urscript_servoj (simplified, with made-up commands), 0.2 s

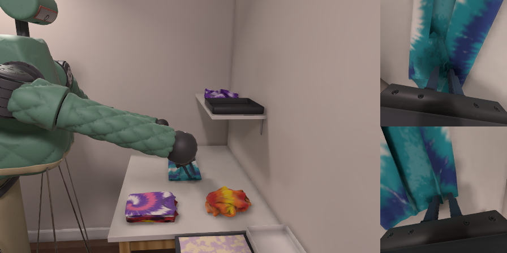R joints 69 0 -104 83 -136 78 9, 718 272 812, 42 -4 -91, 90 -8 42, 22. L joints 0 64 -17 104 53 -57 109, 672 580 814, 42 -4 -91, -90 7 -42, 22. Torso joints 800. Base. Camera 442 -1068 1472, 19 94 -27, 98 -19 2
right: servoj([1.2071, -0.0077, -1.8071, 1.4401, -2.3656, 1.3539, 0.1626])
right: rq_move(203)
left: servoj([0.0008, 1.1214, -0.3021, 1.8176, 0.9182, -0.9907, 1.8948])
left: rq_move(205)
set_torso([0.800])
set_base([0.000, 0.000, 0.0000])

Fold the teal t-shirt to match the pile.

right: servoj([1.2057, -0.0064, -1.8096, 1.4641, -2.3706, 1.3687, 0.1804])
left: servoj([-0.0345, 1.1422, -0.2857, 1.8389, 0.9217, -0.9772, 1.9087])
set_base([0.000, 0.000, 0.0004])
